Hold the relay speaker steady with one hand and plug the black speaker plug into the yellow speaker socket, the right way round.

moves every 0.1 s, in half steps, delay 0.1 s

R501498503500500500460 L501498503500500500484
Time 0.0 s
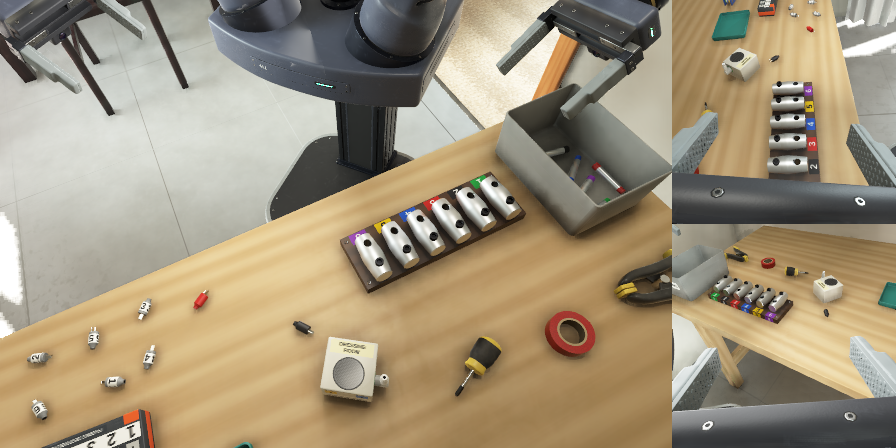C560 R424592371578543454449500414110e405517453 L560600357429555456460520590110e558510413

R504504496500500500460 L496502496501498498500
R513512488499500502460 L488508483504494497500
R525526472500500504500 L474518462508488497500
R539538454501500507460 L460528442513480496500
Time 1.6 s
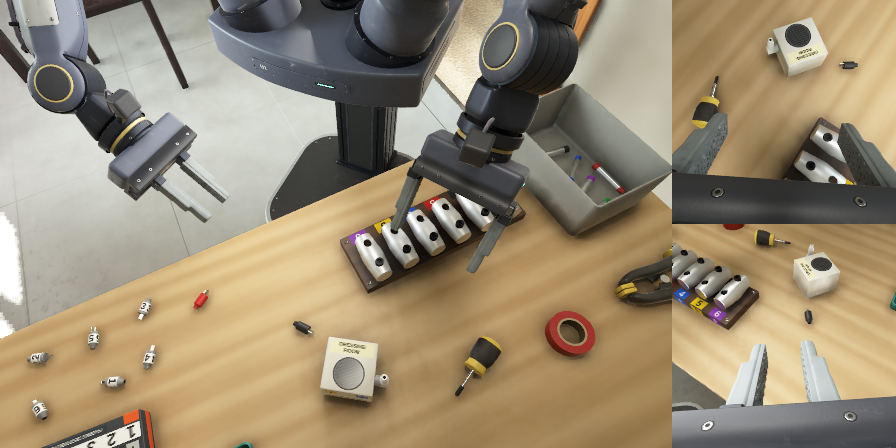C560 R457625330569558457452493413028e411535412 L526622312469584455417499555094e562517393

R544554444500500509500 L447536453518472491500
R547562441500500509500 L441540453520470492500
R545568442500500509500 L440544454520470492500e364530436
R545570442500500509500 L437550457521470490500e348542442
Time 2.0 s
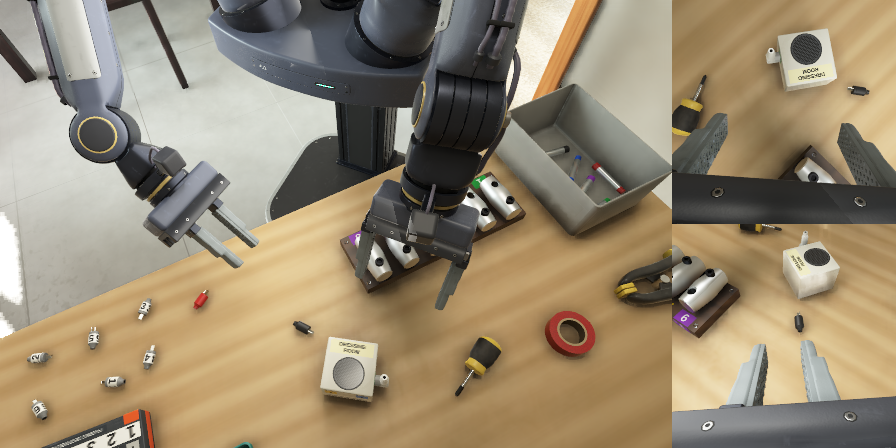C560 R467637317566563458453490412028e419544400 L515630301482591463407497538094e544520378

R540570446499500506500 L437552461519470489500e345556451
R536562455499500506500 L443550467517474493500e365562461
R524544470 L458536477512482495500e403554476
R513522482498502504500 L475520487506490496500e445536486
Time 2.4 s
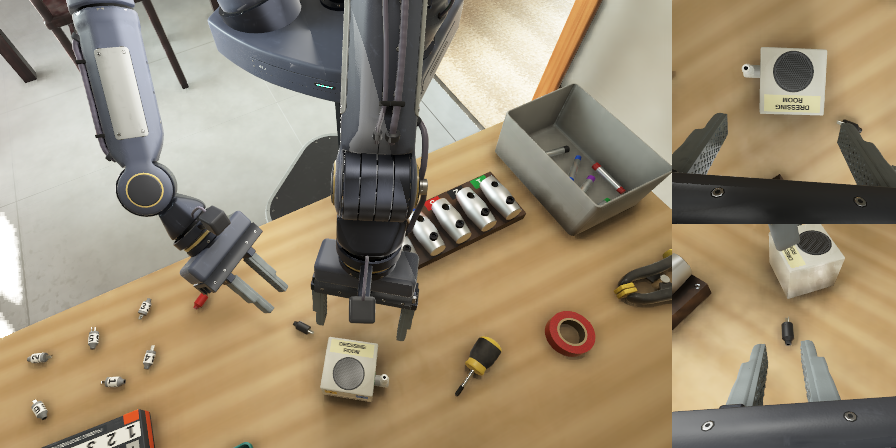C560 R475651307563566458454488412028e428558390 L504641293494596473402499519094e515530368

R504508496499502502500 L490508497
hold
hold
R499498502 L501498503500500500500
R505502498 L499502502
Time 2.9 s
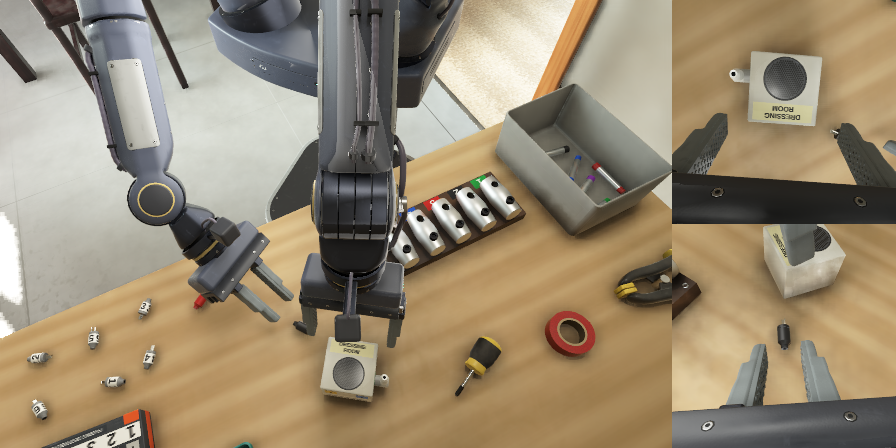C560 R476653305562566458453488413028e431561388 L501643292496597474401500516094e508534366

R515510492 L500512500
R525518486 L500526496500498500500e483524485
R528526485 L502542492e475536478
R523528485 L499550488e474544476
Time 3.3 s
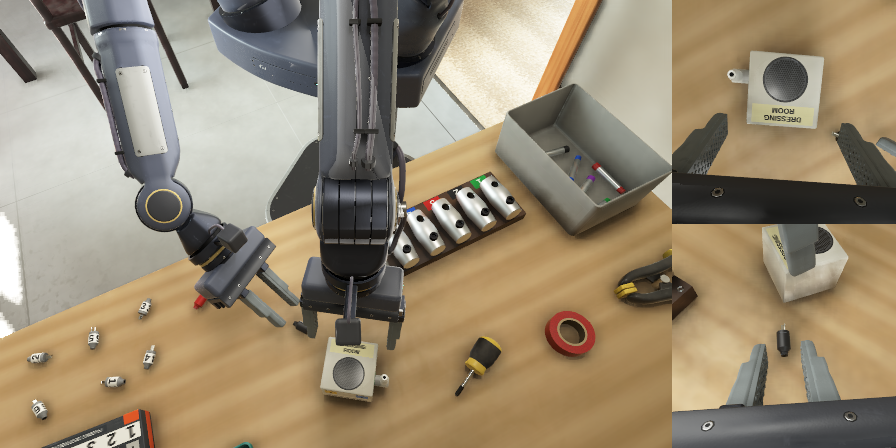C560 R479655303562566458453488412028e433564386 L502645291496597475401500515094e507536365

R516526490 L500552487e475548474
R512516495 L498544490e478542478
R504506500 L496532494e483532485
L499520497e489524490
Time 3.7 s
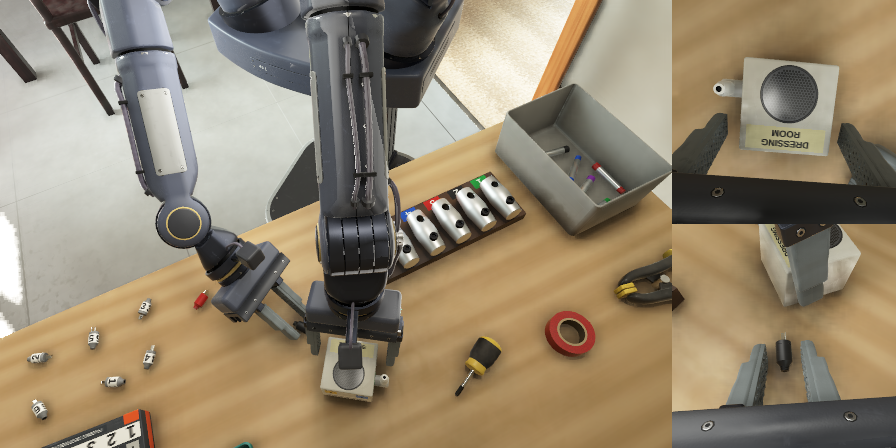C560 R482661301562567458453488412028e436570384 L501656289496597475401500515094e502545360

L501510498e494514495
Le497506496
hold
R501500503500500500472 L501498503500500500460
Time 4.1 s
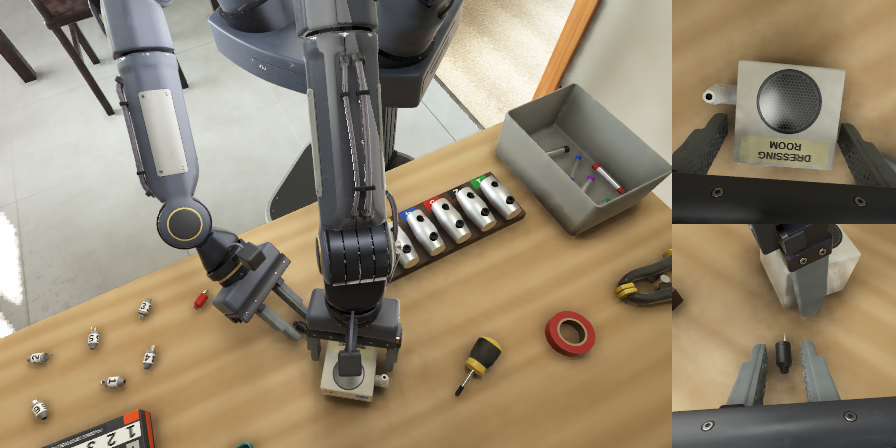C560 R483661300562566458453488412028e436570384 L501659288496597475401500515094e500547359

L501498503500500500460
L499498502500500500460
hold
L499498502500500500460
L501496503500500500460
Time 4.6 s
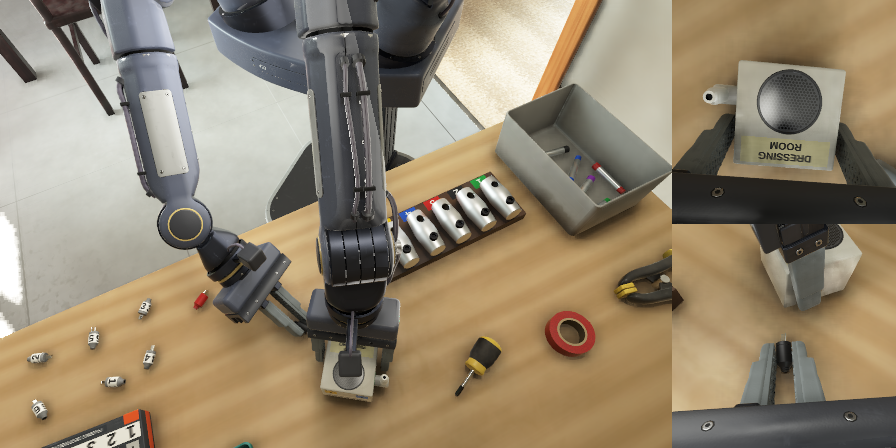C560 R483661301562566458453488412013e437570384 L501659288496597475401500515074e500547359

L501496503500500500490
L499498502500500500490
L499498502500500500490
hold
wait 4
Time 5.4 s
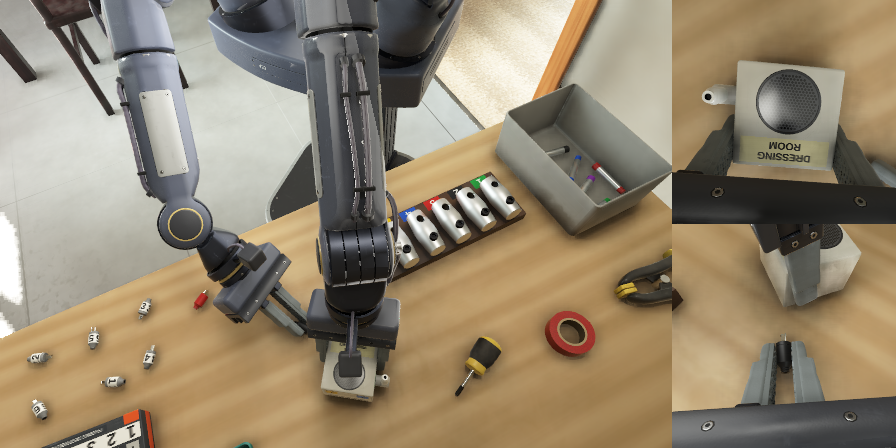C560 R483661300562566458453488412013e437570384 L501659288496597475401500515070e500547359

hold
R498496504 L498496504
hold
L498494504
hold
L501496503
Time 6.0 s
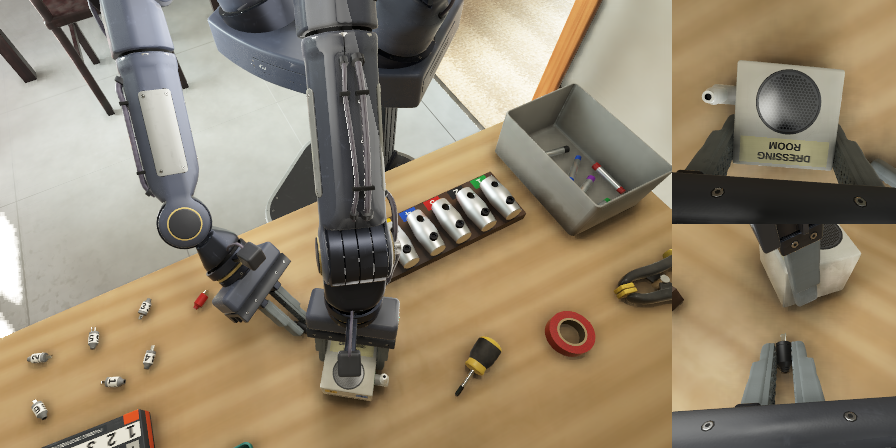C560 R482661301562566458453488412013e436570384 L501659288496597475401500515070e500547359

L501496503
R498494504 L498484504497508501500e499494506
R497488505501500498500 L498468504497516501500e499486511
R496478507504500497500 L495464506500526500500
R496470509506500496500 L494470508500534500500
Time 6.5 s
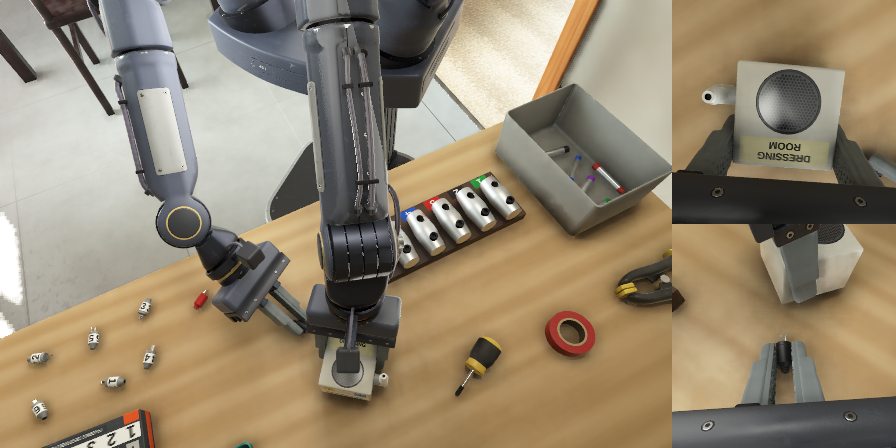C560 R482660301562566458453488412013e436569385 L501656288494597475402500521070e500545361

R493466514509502496500 L492484512500538500500
R488462519511502492500 L493492514500540500500
R487466521513504491500 L491496513500540500500
R487476522517504488500 L491496513499540502500
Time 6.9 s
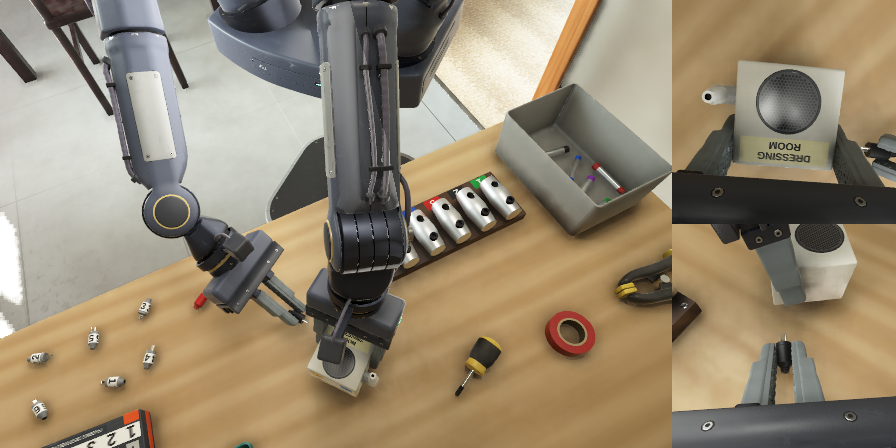C560 R481654303563567461452494412013e435564386 L500653290489597477409500542070e506542361

R487488525517502488500 L491496513499538502500e537494489
R484492523517502488500 L492498516500538500500e537496489
R484494523517504488500 L490498515500538500500e530500490
R484494523517504488500 L493496514500540500500
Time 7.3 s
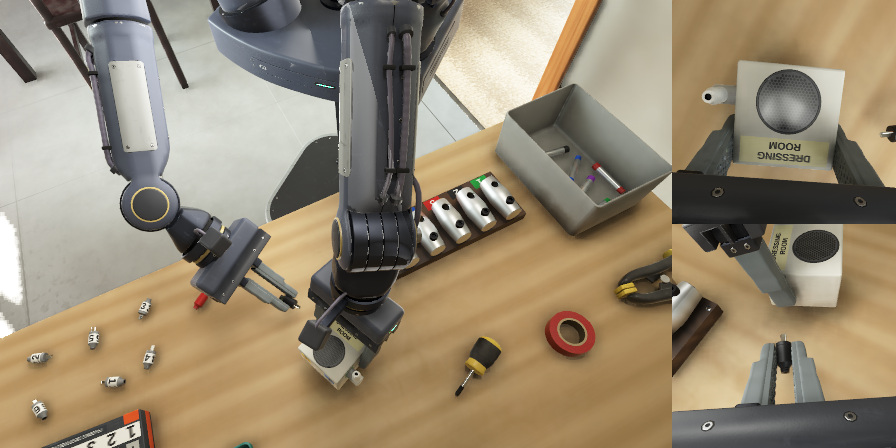C560 R478650307568565468450509414013e433562387 L498652292482597482427500568070e513540359

R486494524517502488500 L493496514499540502500
R486496524517502488500 L493496514497540501500
R486496524517504488500 L492496516500538500500
R486494524517504488500 L490496515500538500500
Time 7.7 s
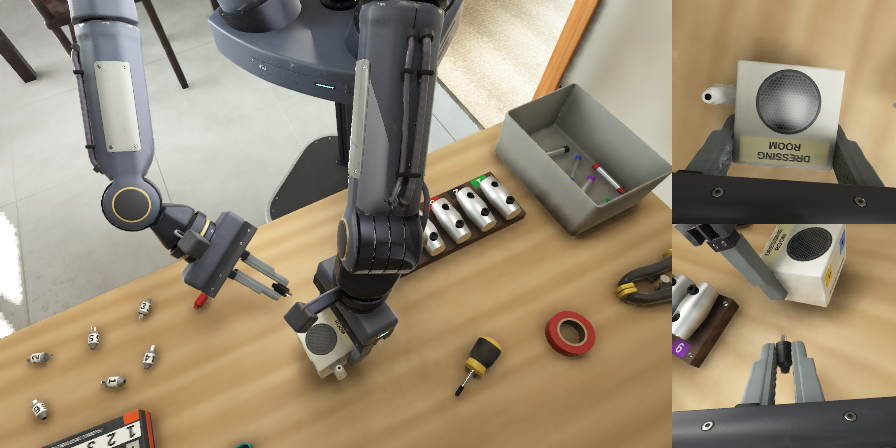C560 R475649312573563474449524417013e430562388 L496652295477597487449500586070e519540357

R484494523517504488500 L491496513500538500500
R486494524517502488500 L493498514499540502500
R486494524517502488500 L494498517500540500500
R487494522517504488500 L494496517500538500500
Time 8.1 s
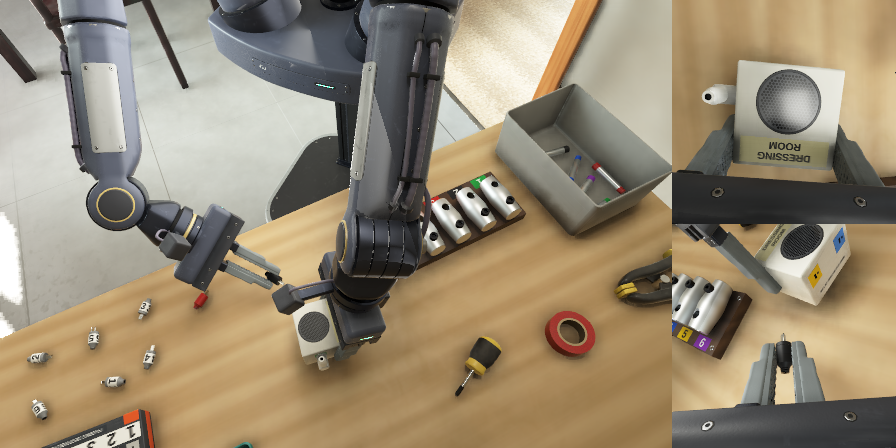C560 R472649316577560479450538422013e427562388 L495652298475597494476500597070e522540356

R484494523517504488500 L492496516500540500500
R487494522517504488500 L493498514499538502500
R492496521517502488500 L495498515500538500500
R496496518517502488500 L494496517500538500500
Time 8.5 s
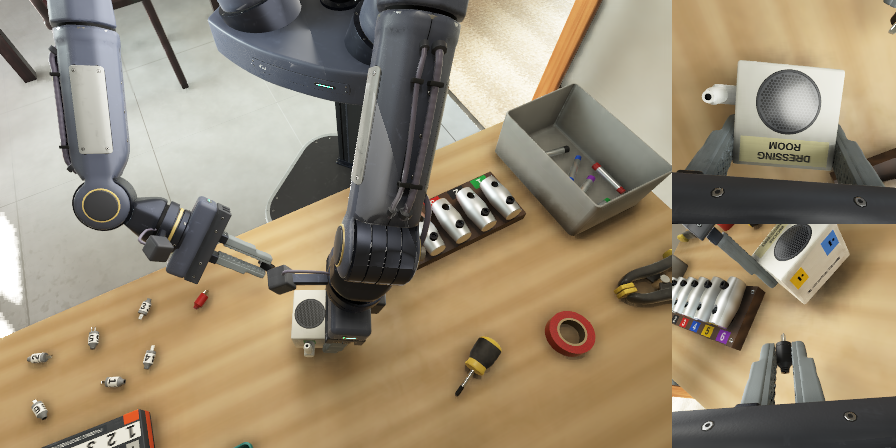C560 R469648320582555484451552429013e424563389 L493652300474597501504500600070e524542355

R502496514517504488500 L495496515500540500500
R507494513517504488500e503514495 L495498515499540502500
R513496511517504488500e505516494 L495498515500540500500
R516496508517504488500e506518492 L493496514500540500500
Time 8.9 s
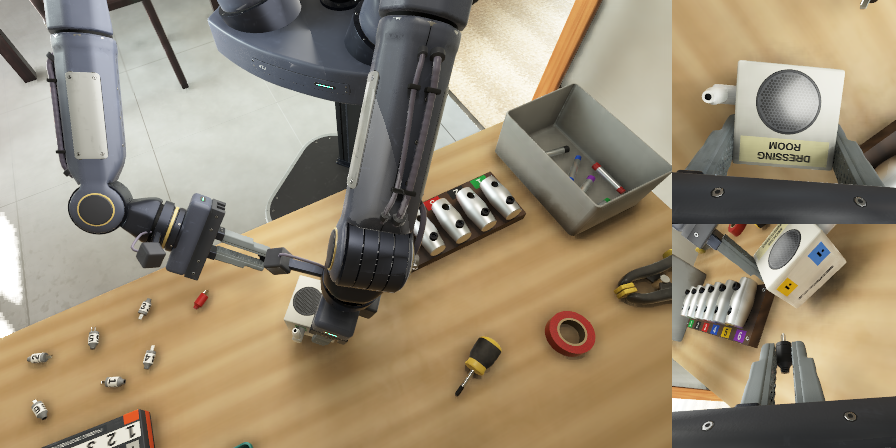C560 R470647323586550489455564438013e423565388 L492652303475596509531500595070e525543354

R520494505515504488500 L493496514500536500500
R523494503515502488500 L496496513499532502500
R523496503517502488500 L496498512500528500500
R523496503516504490500 L497498510500522500500
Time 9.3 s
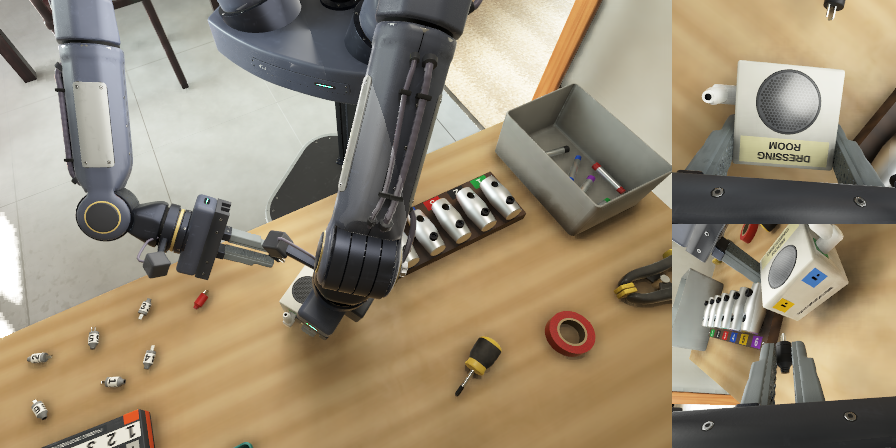C560 R473646324589545492458573446013e424568387 L491652305478596514552500585070e525544353

R517498502511504492500 L496498507500514500500
R513498502507502495500
hold
hold
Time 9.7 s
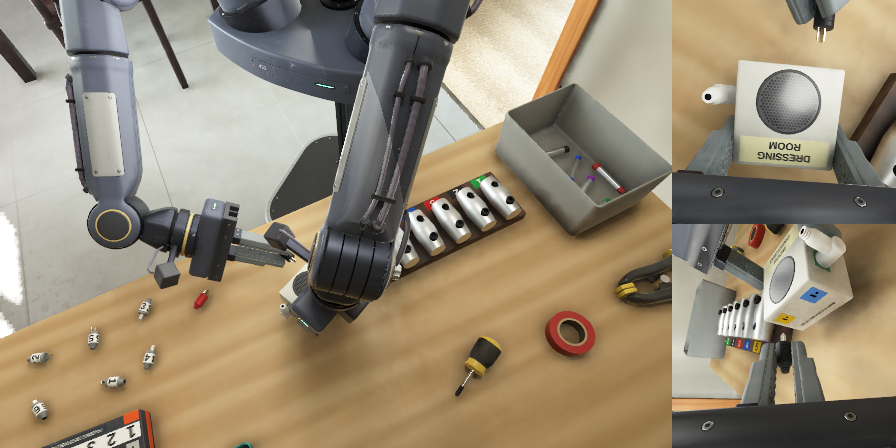C560 R477646324592539494463581455013e425571386 L491652307480597517564500577070e525545353

hold
R502496501 L499494502493500505500
R504492500 L499490502487500512500
R507490499500502500500 L498486499480500517500
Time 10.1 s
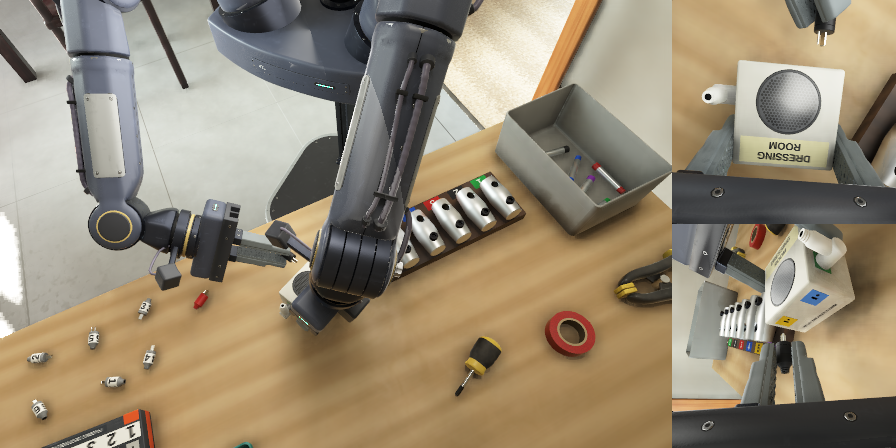C560 R478646324592539495463581455013e425571386 L491652307479596516564501577070e525544353

R507490499 L498484499474500521500
R505492498 L496482498472500524500
R504494497 L498480499473500522500
R503496499 L498480499473500522500
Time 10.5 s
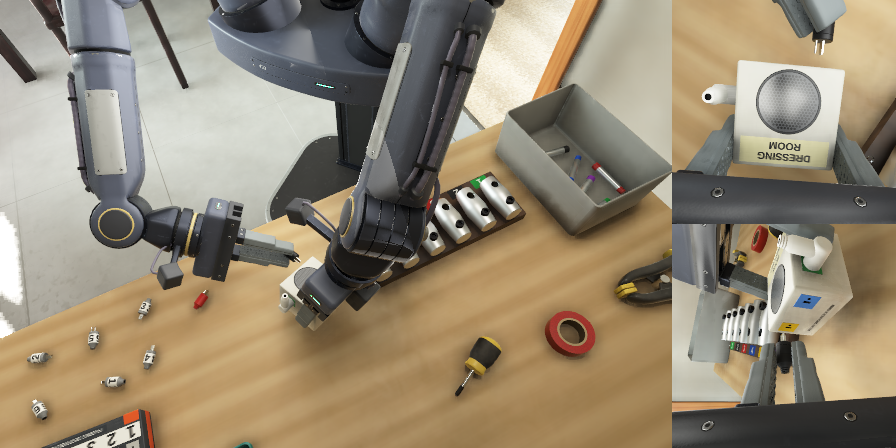C560 R479645323592539494462581456013e426570386 L490650306466594500562523575070e534539356

R502498501 L497482501473500522500
R502498501 L500486500477498520500
R503498499 L499488502484500514500
L499490502492500507500
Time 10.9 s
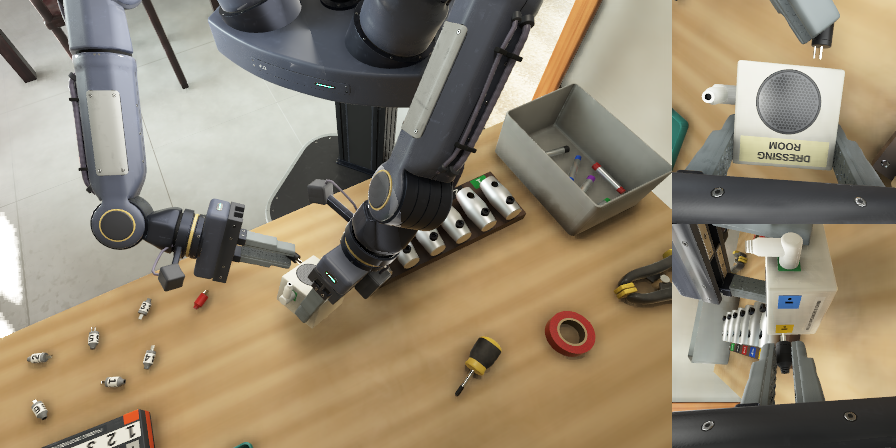C560 R480644322592539494462581456013e426570386 L490647306451585481556547568070e548537359

R502498501
hold
hold
R499498502496502504500
R499498502491502509500
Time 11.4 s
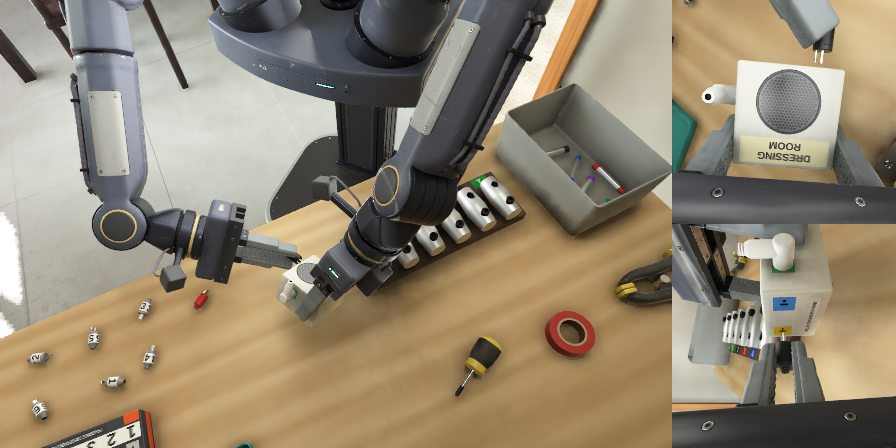C560 R480644322592539494462581456013e426570386 L490646305449584480555550567070e551538359

R502496501492500507500
hold
R502498501497500501500
hold
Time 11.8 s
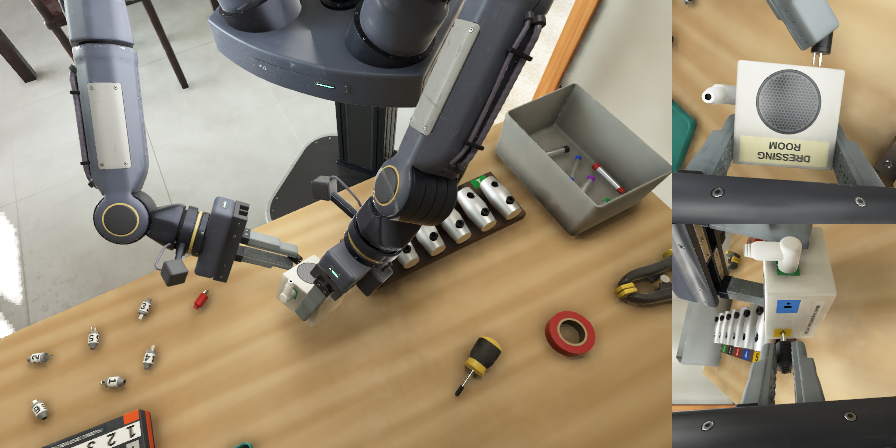C560 R481644322590543492459578452013e427568386 L490646306449584480555549567070e551538359

R501498503
hold
hold
R502498501
R505498498
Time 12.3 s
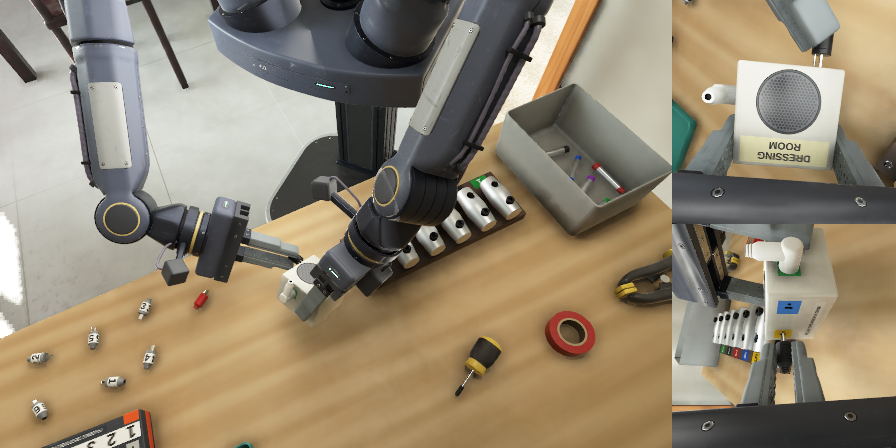C560 R481644321590543491458577452013e427567386 L490646306449584480555549567070e551538359

R509498496
R510498494501500498500
R513498493
R513498491500500500500
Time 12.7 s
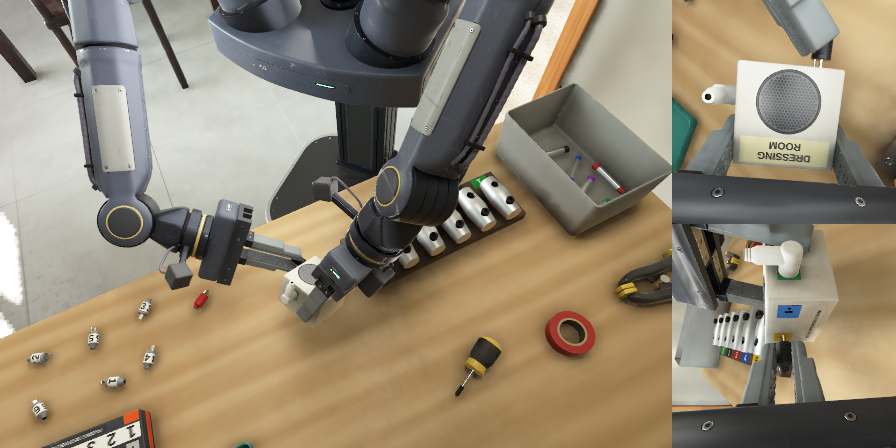C560 R482644320590543492459578452013e428569386 L491646305450584479555550567070e551538359

R513498491
R513498491
R512498495
hold
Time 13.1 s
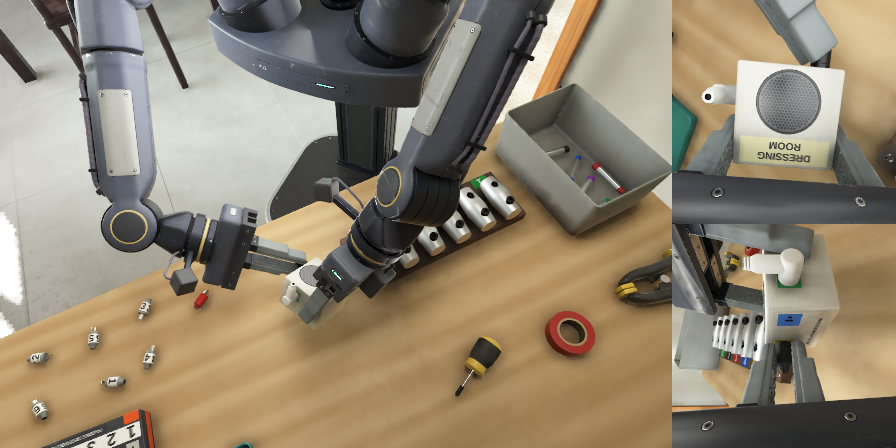C560 R484644319590543492459578452013e430570385 L491646305450584479555550567070e551537359

hold
R502496501
R497496505
R494498508
R493498510
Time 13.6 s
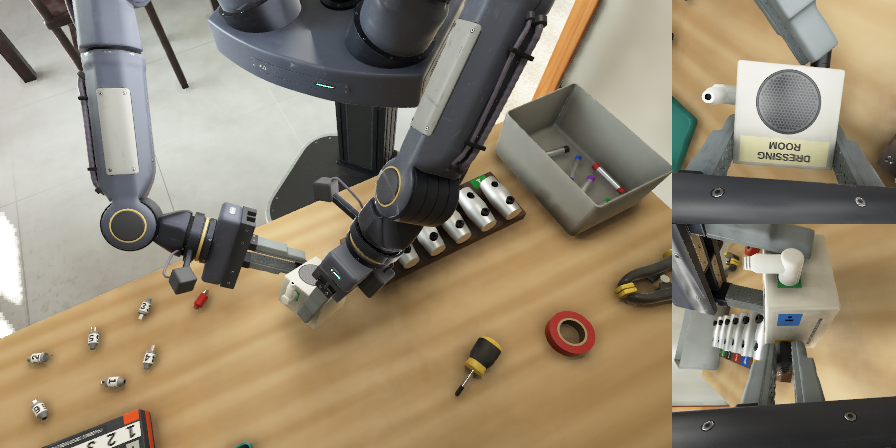C560 R483644319590543492459577452013e429570385 L491646305450584479555550567070e551538359

hold
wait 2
R498498504500500500512
hold
hold
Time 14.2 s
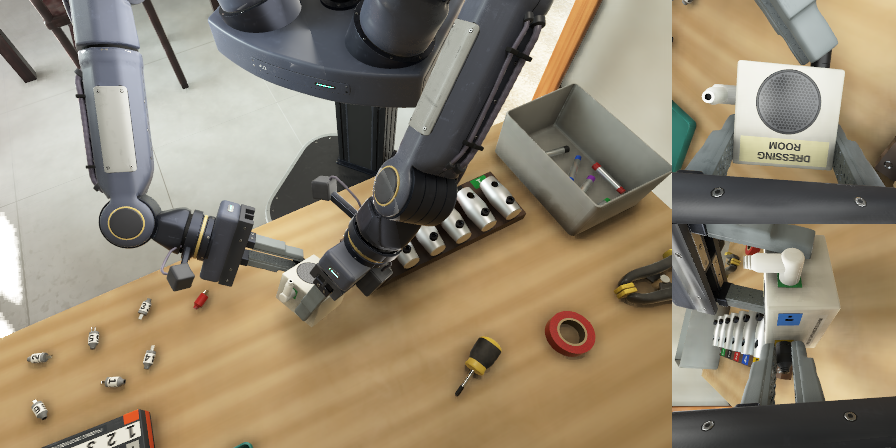C560 R483644320590543492459577452013e428569386 L490646306449584480555549567070e551538359

hold
hold
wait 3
R489494504
R475486505
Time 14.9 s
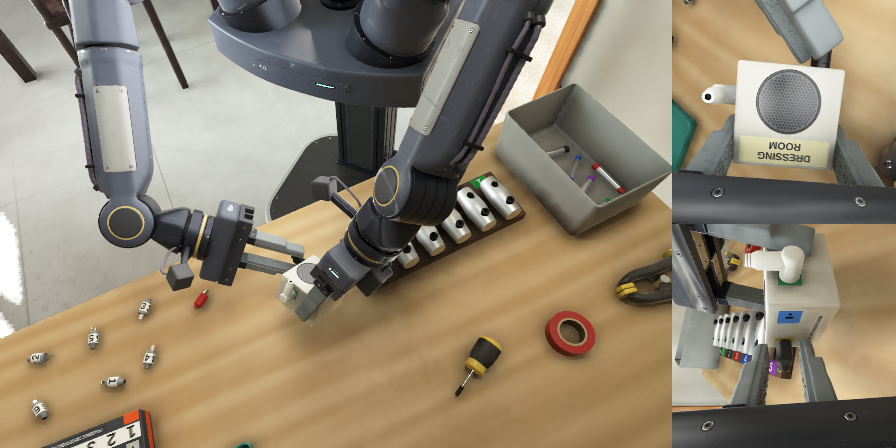C560 R482644320590543492459578452025e428569386 L490646305449584480555549567070e551538359

R452472507
R436462508
R427456508 L500498500502492501500
R428456509 L502498496504484502500
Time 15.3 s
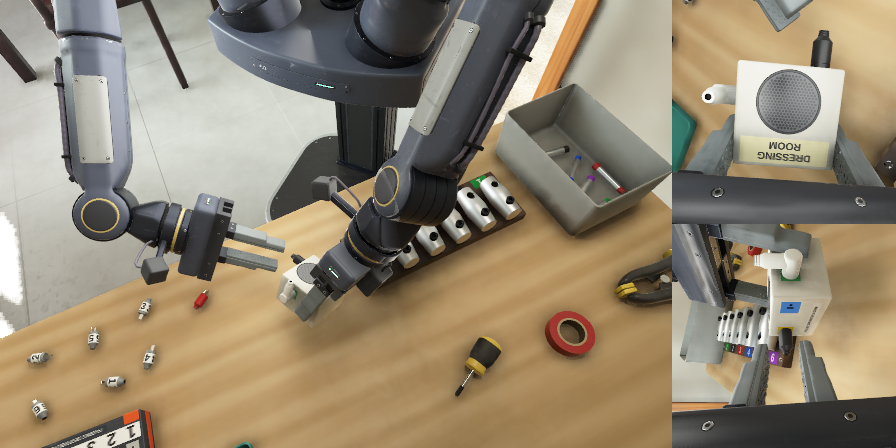C560 R474640321590543491459577452025e424566388 L490646306449584480555549567070e551538359

R446464509 L503500495505478503500
R467476508 L504500493507474504500
R485488504 L506500492509468504500
L507500490511464505500
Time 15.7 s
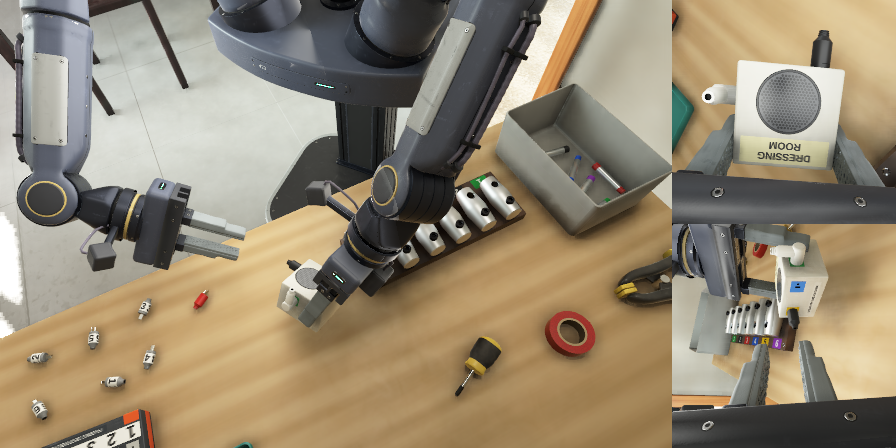C560 R463633322590543491458577452025e419562391 L490646304451584476546548574070e549537359

R499498502 L505500489511464505500
L506502487510464503500
L508502488510462503500
L507502490510462503500
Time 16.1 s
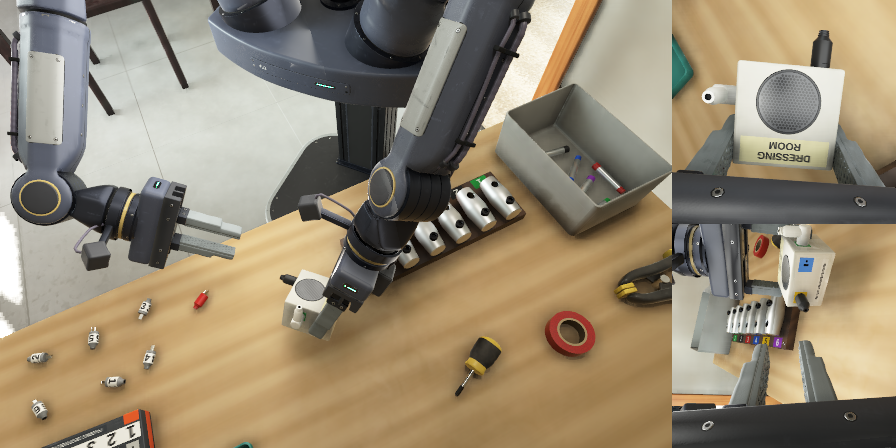C560 R462632322590543492459578452025e418562391 L492647301456585470521542588070e545536359

L507502490511464505500
L507500490511464505500
L507500490512462504500
L507500490510464503500
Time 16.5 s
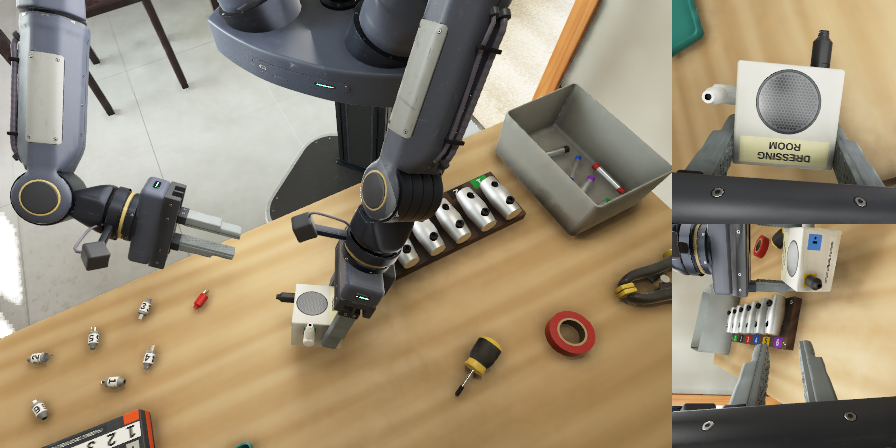C560 R462632322590543492459578452025e418562391 L494648299462586466495535594070e539535360

L507500490509464504500
L507502490509464504500
L507502490510462503500
L506502492510464503500
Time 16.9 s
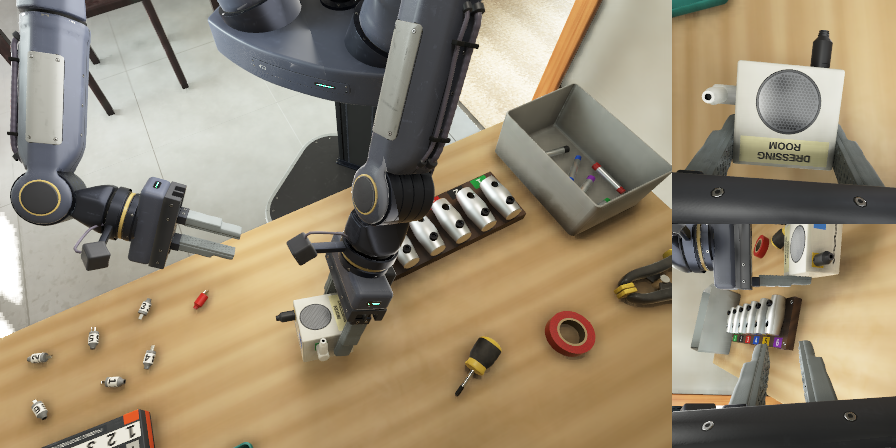C560 R462632322590543492459578452025e419562391 L495649296468587463473528592070e530534361

L506502492512464504500
L509502491511464505500
L506502492510462503500
L509502491510462503500
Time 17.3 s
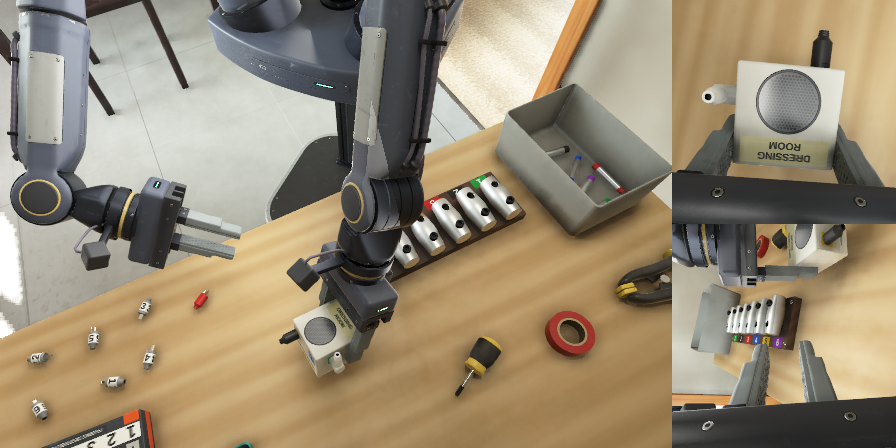C560 R462632322590543492459578452025e419562391 L497650294476590463446519582070e519534362

L506500492510464503500
L508502493509462504500
L506500492509462504500
L508502493509462504500
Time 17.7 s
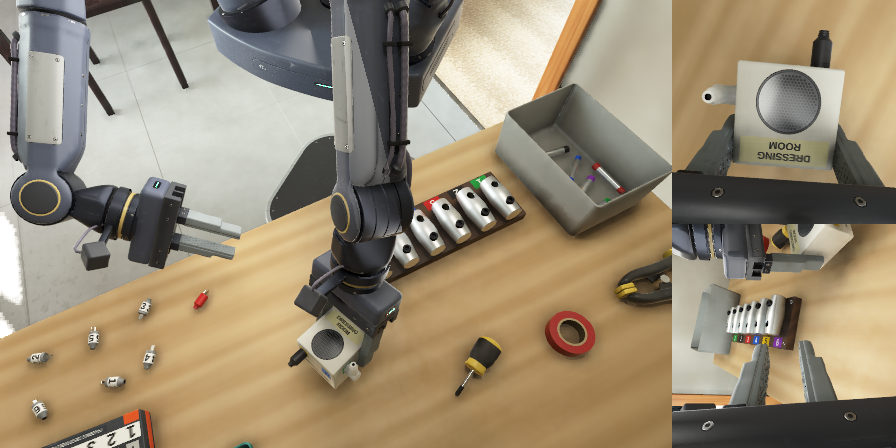C560 R462632322590543492459578452025e419562391 L498651292484592464426512566070e508537364

L508502493510464503500
L508502493512464504500
L506502492512464504500
L506504492509464504500
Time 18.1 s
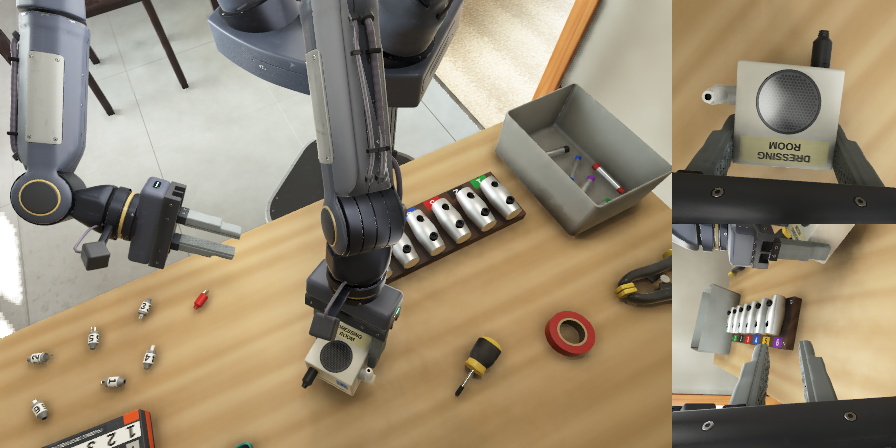C560 R462632322590543492459578452025e419562391 L500652290490594467412507547070e498542365

L506516496509464504500
L505526498509466504500
L504528502506478501500
L502522501502490501500
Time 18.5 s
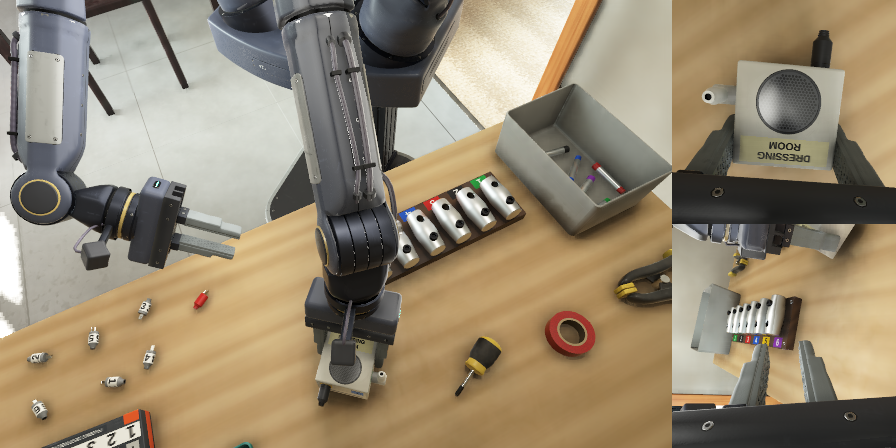C560 R462632322590543492459577452025e419562391 L501655288495596473402500520070e492548363

L501510503500496500500
L501502503
L499498502500500500500
hold
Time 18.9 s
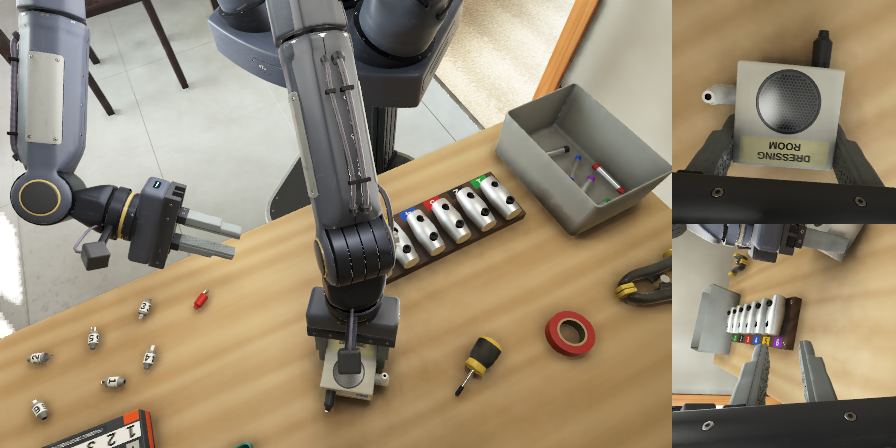C560 R462632322590543492459578452025e419562391 L501658288496597474401500515070e491551362

L501498503500500500524
hold
hold
hold
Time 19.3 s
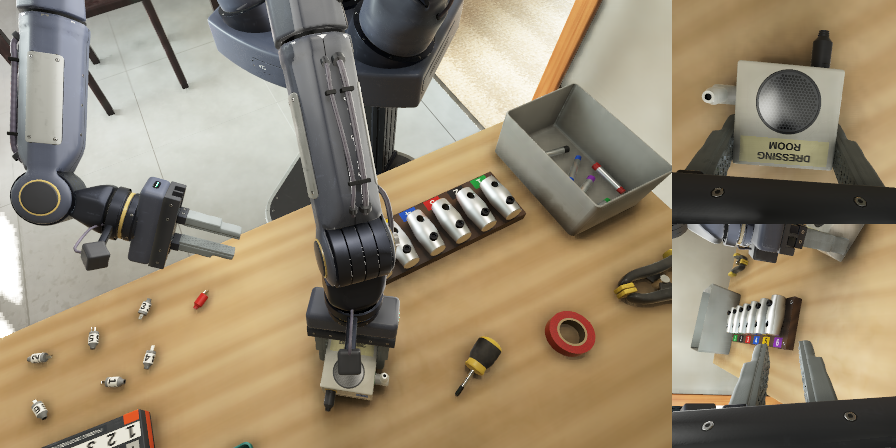C560 R462632322590543492459578452025e419562391 L501659288496597475401500515071e491551362

hold
hold
L499496502
L500484504
L502468510
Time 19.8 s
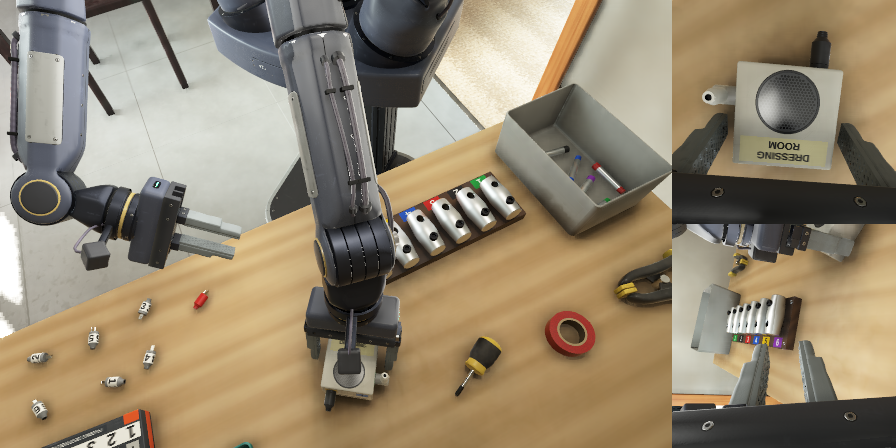C560 R462632322590543492459578452025e418562391 L501658288496597475401500515094e491551362

L504440518
L504416524
R500498504 L503404526
L504410524
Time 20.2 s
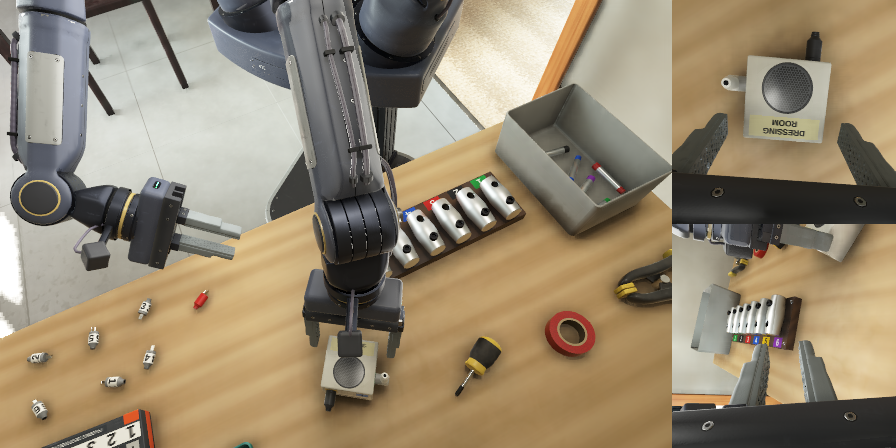C560 R462632322590543492459578452025e418562391 L502647291496597474401500515094e491543368

L504428520
L504452515
L503476508
L501492503
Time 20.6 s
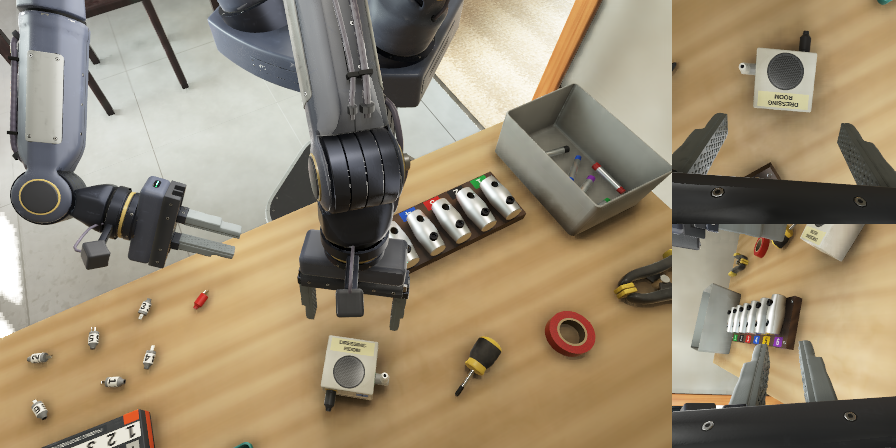C560 R462632322590543492459578452025e418562391 L502633295496597474401500515094e493535376

hold
hold
hold
hold
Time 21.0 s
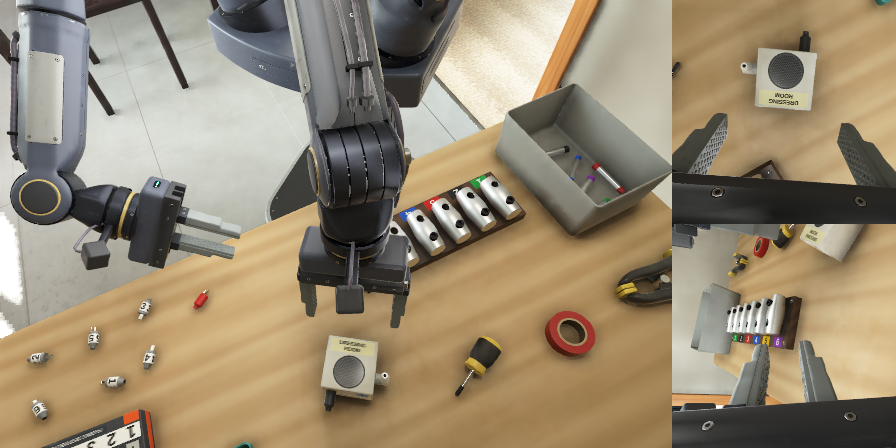C560 R462632322590543492459578452025e418562391 L502632295496597475401500515094e493534376

hold
hold
hold
hold
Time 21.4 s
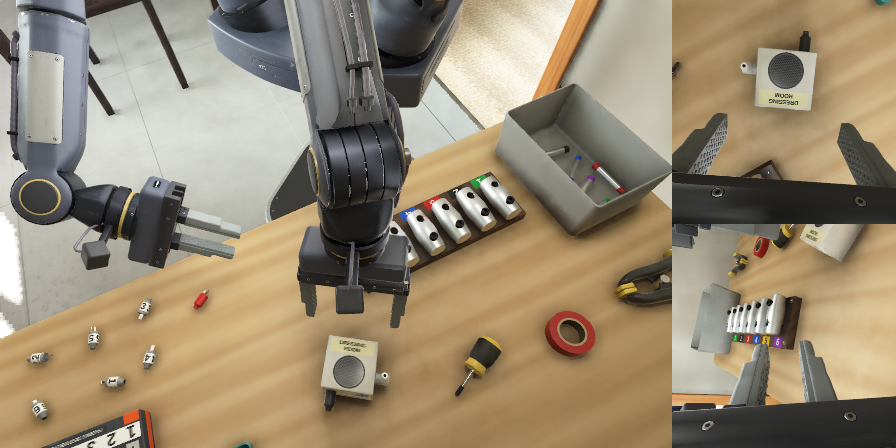C560 R462632322590543492459578452025e418562391 L502632295496597475401500515094e493534376

hold
hold
hold
hold
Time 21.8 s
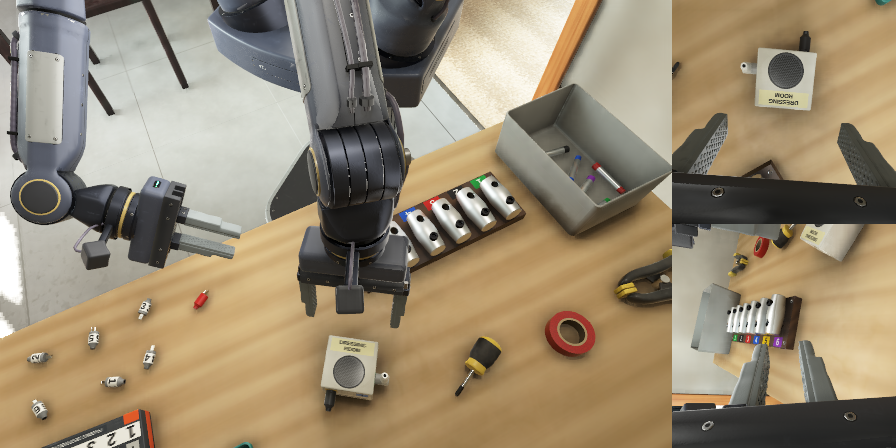C560 R462632322590543492459578452025e418562391 L502632295496597475401500515094e493534376

done
